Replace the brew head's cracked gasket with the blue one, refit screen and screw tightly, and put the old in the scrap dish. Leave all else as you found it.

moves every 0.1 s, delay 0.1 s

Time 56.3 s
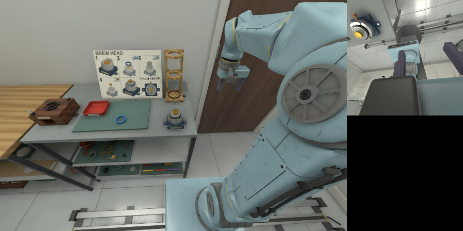C547 R550573354501600500600499504072e546518272

hold
B500503500
B500512500
B500524500
B500536500
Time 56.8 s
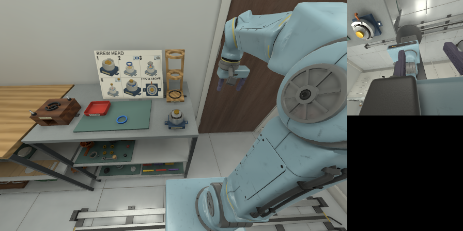C547 R550573354501600500600499504072e547518272

B500546500
B500554500
B500559500
B500563500
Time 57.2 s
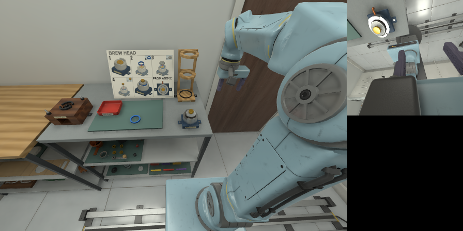C547 R550573354501600500600499504072e549518273

B500564500
B500562500
B500556500
B500549500
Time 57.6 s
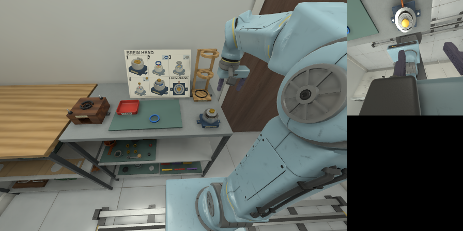C547 R550573354501600500600499504072e546518272

B500541500
B500529500
B500518500
hold
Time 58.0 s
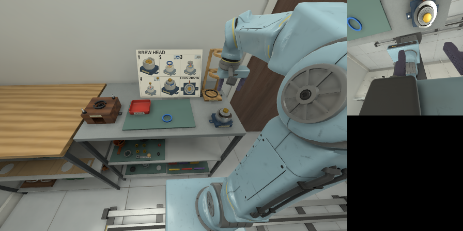C547 R550573354501600500600499504072e547518272

hold
hold
hold
hold
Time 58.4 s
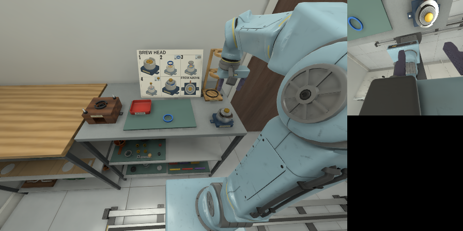C547 R550573354501600500600499504072e546518272

R501501500
R505507503500504500500
R512515506500508500500
R519524510500512500500
R525531512500515500500
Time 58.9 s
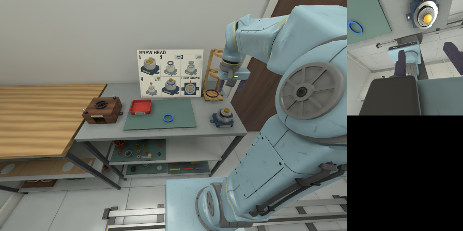C547 R553576355501600500600499498072e546518274

R527534514500517501500
R526532513500517501500
R520525510500514500500
R514517507501509499500
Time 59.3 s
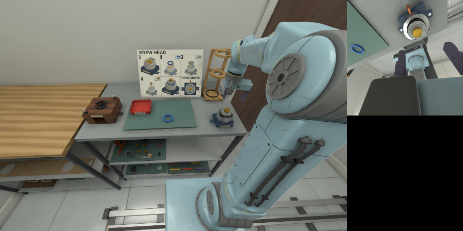C547 R564590360500600499597500474072e548520283

R507509504
R502503501500501500500
hold
hold
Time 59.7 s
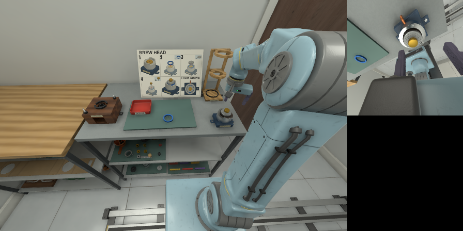C547 R567595362500600500594500466072e549521286

R500502496500515500463
R500505493500531500500
R502507496500542500500
R504508502500548500500
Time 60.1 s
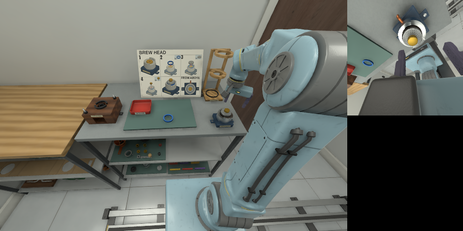C547 R567595361500600500588500452072e548520285

R506508504499551500500
R507508503499550500500
R507508502500552500500
R507509500500553500500
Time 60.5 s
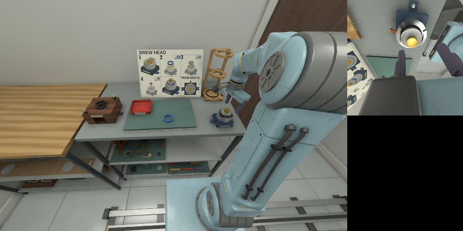C547 R570599362500600500527500404055e548521288

R508508499500553500500
R508508498500553501500
R506508496500552501500
R505509494499551500500
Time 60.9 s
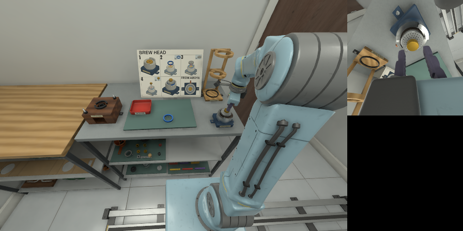C547 R573603361500600500449500414035e547522290

R504508494499549500500
R503506495500543500500
R502506495500535500500
R499507496500522500500
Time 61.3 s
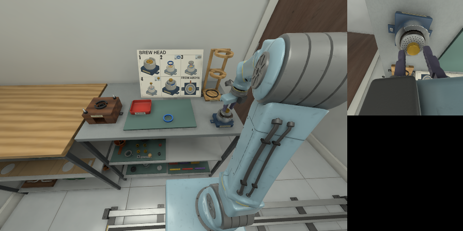C547 R575606359500600500405500469035e546522291

R497507498500510500500
R498504499500504500500
hold
hold
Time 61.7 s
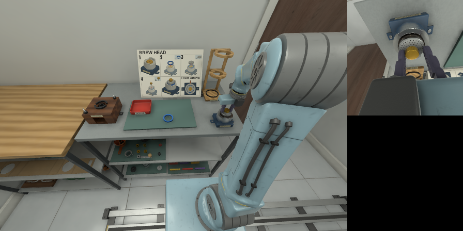C547 R574609358500600500401500490035e546522291

R499500502500484500465
R498500504501468500500
R497500505501458500500
R497500504500451500500
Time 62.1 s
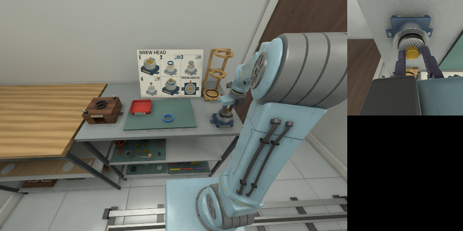C547 R574609359500600500405500468027e546522291

R496500504500448500500
R495500503501446500500
R495500502501445500500
R494500501501446499500
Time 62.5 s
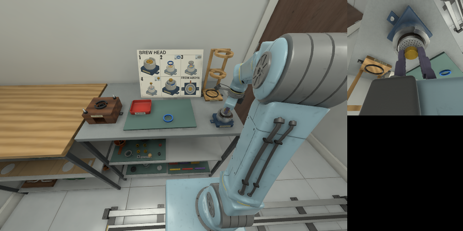C547 R572609360500600500444500417024e547522291

R494500500501446499500
R494500499501446500500
R495500498501448500500
R495500497501447500500
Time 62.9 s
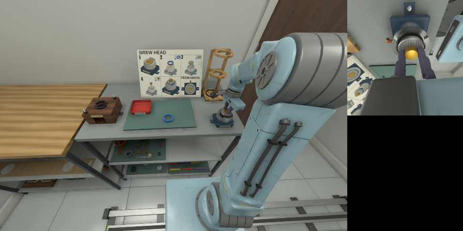C547 R570609361500600500531500405024e549522291

R496500496501448500500
R497499495501448500500
R498499495501449500500
R499499494501449500500
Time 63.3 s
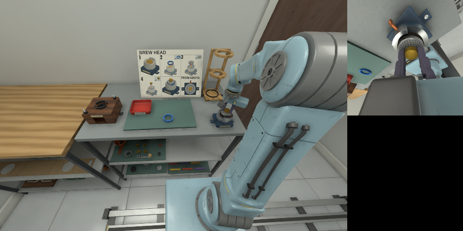C547 R568609359500600500589500455024e550521289

R500499494500448500500
R501499494500450500500
R502499495500451500500
R503499495500451500500
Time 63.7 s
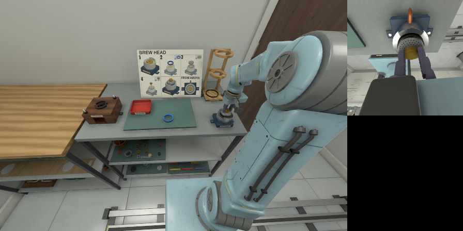C547 R568609357500600500596500530024e550521286

R504499496500451500500
R504499496500451500500
R505499497501451500500
R505499498501452500500
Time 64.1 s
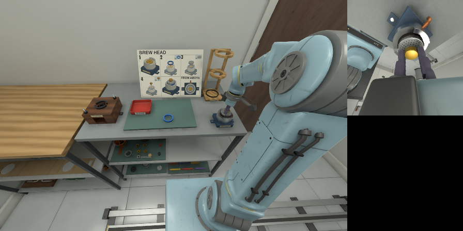C547 R569608355500600500550500586024e551520285

R505499499501452500500
R506499500501451500500
R505499501501454500500
R504499501501460500500
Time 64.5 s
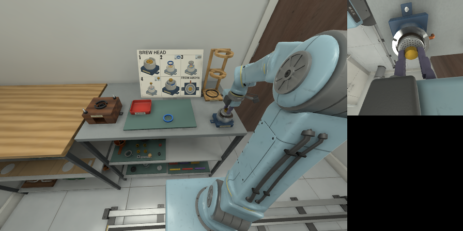C547 R571608355500600499480501598024e553520285

R503499501501474500500
hold
R501499500501498500500
hold
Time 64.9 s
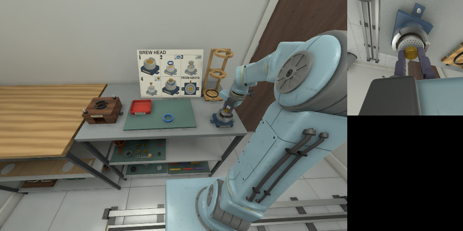C547 R572608355500600499443501582024e553521285

R500499500501501500510
R500499498500511500508
R499499496500525501500
R497500496500538501500
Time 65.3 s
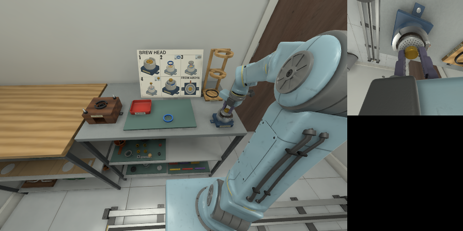C547 R572608355501600499448501586031e553520285

R494501498500545500500
R493501500500548500500
R494500501500548500500
R494499502500548500500
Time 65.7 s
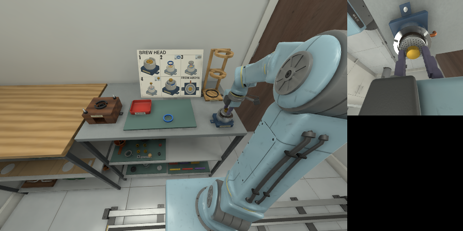C547 R570608354500600500509500600032e552520284

R494500503499548500500
R495500504499549500500
R496500505500548500500
R496500505500548500500
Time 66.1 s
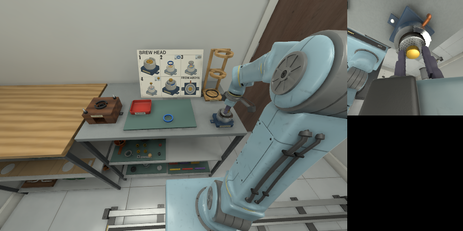C547 R568608355500600500572500569032e551520285

R498500506499549500500
R499500507499551500500
R500500507499550500500
R501500506500550500500
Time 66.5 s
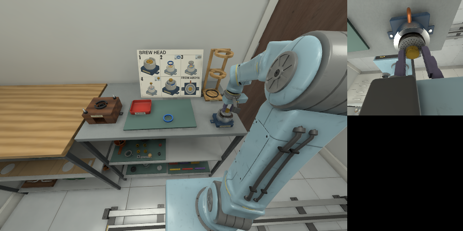C547 R567608358500600500600500503032e550521287

R502501506500551500500
R504500505500551500500
R505500506499553500500
R505500504499552500500
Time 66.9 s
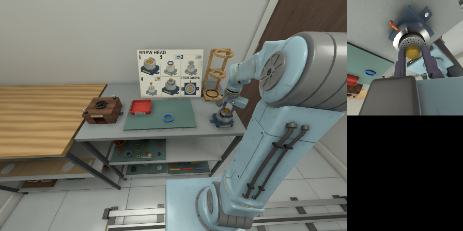C547 R568608360500600500574500433032e549521289

R506500503500553500500
R507500501500553500500
R507500500500552501500
R507500499500553501500
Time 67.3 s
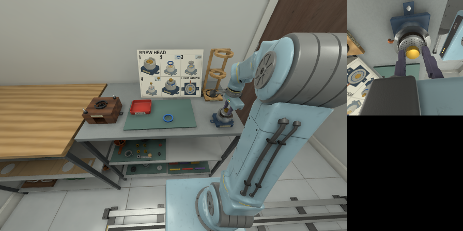C547 R571608361500600500504500400032e548522291

R507500498500554500500
R506500497499553500500
R505500495499552500500
R504500494500552500500
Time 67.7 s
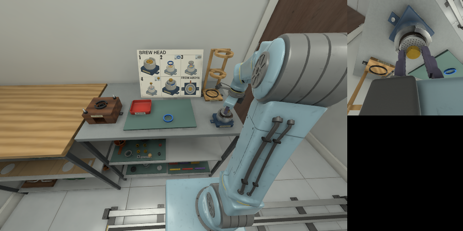C547 R573608361500600500432500427032e547522292

R502500493500552500500
R501500493500547500500
R499500495500542500500
R498500496500532500500
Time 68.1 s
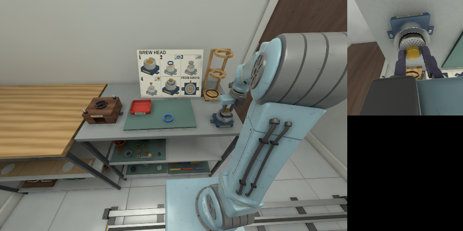C547 R574608358500600500400500493032e545522291

R499500498500515500500
hold
R500500500500500500500
hold
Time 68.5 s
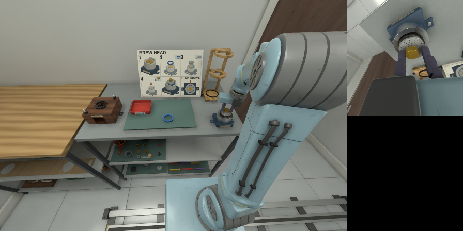C547 R574608357500600500402500522032e545521290

hold
R499500502500484500468
R499500504500467500500
R499500505500456500500
R498500506500451500500
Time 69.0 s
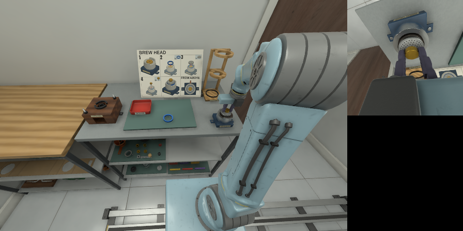C547 R574608358500600500400500490025e545522290

R497500506501449500500
R497500505501448500500
R496500504500447500500
R495500504500447500500
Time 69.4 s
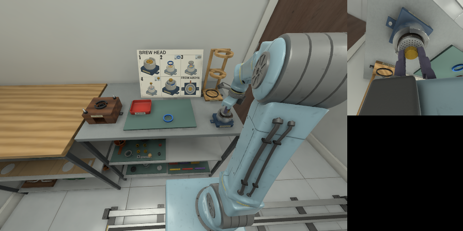C547 R573608360500600500436500424024e547522291

R494500502501447500500
R494500501501446500500
R494500500501446500500
R494500499501447500500
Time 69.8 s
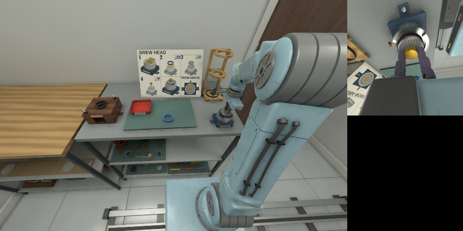C547 R571608361500600500509500400024e548522291

R494500498501446500500
R495500497501448500500
R496500496501448500500
R497500495501449500500
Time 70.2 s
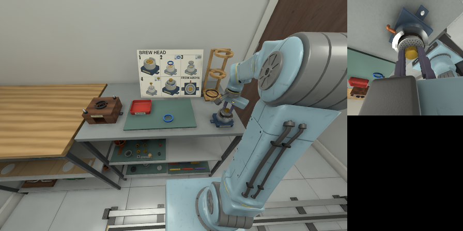C547 R569608360500600499571499429024e549521290

R498500494501449501500
R499500494501449501500
R500500494500449500500
R501500494500449500500
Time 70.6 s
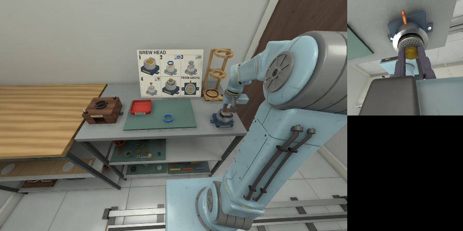C547 R568608358500600500600500507024e550521287

R502500495500450500500
R503500495500451500500
R504500496500451500500
R505500497501451500500
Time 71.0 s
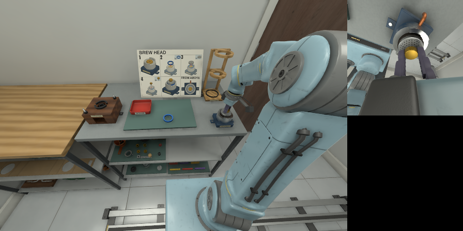C547 R569608356500600500568500573024e551520285

R505500498501451500500
R506500499501451500500
R506500500501451500500
R506500501501454500500
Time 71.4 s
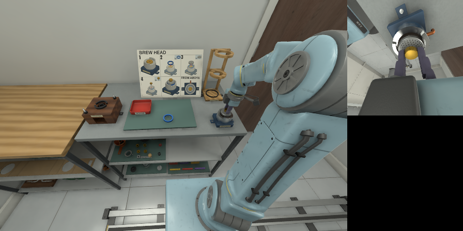C547 R571608355500600500502500600024e552520285

R505500501501459500500
R503500501501475500500
R502500501501491500500
R501500501501498500500
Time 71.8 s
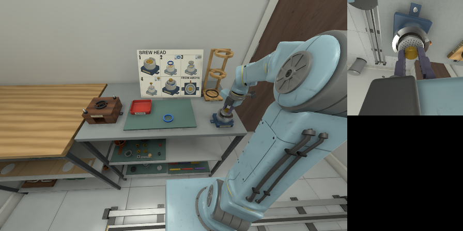C547 R572608355500600499456501590024e553520285

hold
R501500500501501500510
R500500499501513500508
R498500497501529500500
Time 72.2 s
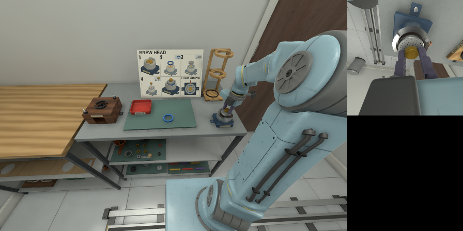C547 R572608355500600500457500590030e553520285

R495500497500540500500
R494500498500546500500
R493500501500549500500
R494499502500549500500
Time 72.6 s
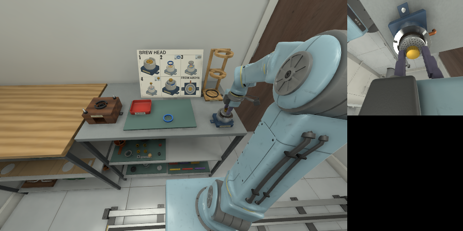C547 R570608354500600500516500599032e552520284

R494500503499549501500
R495500504499549501500
R496500505500549500500
R496500505500549499500
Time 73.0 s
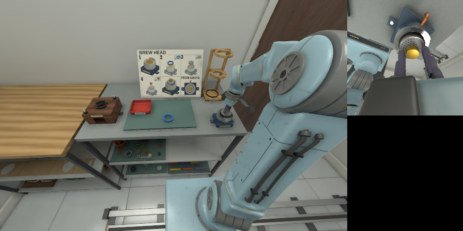C547 R568608355500600500578500563032e551520285

R497500506499550500500
R499501507499550500500
R501500507500550500500
R501500507500551500500
